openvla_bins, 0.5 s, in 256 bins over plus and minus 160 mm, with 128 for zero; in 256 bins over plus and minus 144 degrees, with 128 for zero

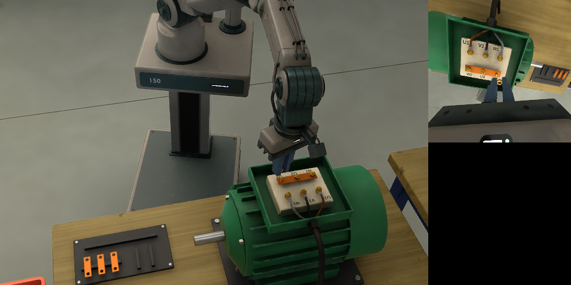R 140 52 1054, -5 67 74, -86 35 -37, 10. Camera 1128, 3 -67 -74

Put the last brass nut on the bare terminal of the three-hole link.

133 134 134 128 128 128 0
